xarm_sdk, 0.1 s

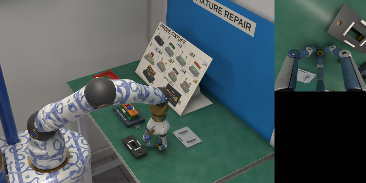R 492 -72 16, -1 1 -100, -15 99 1, 28, tips 0 -22 147, 19 11 147, -18 11 147. Base. Camera -8 -1093 1131, 30 75 -60, 93 -37 0
arm.set_servo_cartesian([492.0, -71.7, 16.3, 179.5, -0.4, -171.5])
arm.set_gripper_position(165)
arm.move_thumb(0.0, -22.3, 146.7)
arm.move_index(18.9, 10.7, 146.6)
arm.move_middle(-18.5, 10.9, 146.7)
base.move(0.0, 0.0, 0.0)

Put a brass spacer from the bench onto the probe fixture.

arm.set_servo_cartesian([492.0, -71.8, 16.6, 179.5, -0.4, -171.6])
arm.set_gripper_position(120)
arm.move_thumb(0.0, -17.3, 146.7)
arm.move_index(14.9, 8.7, 146.6)
arm.move_middle(-14.5, 7.9, 146.7)
base.move(0.1, 0.1, 0.0)
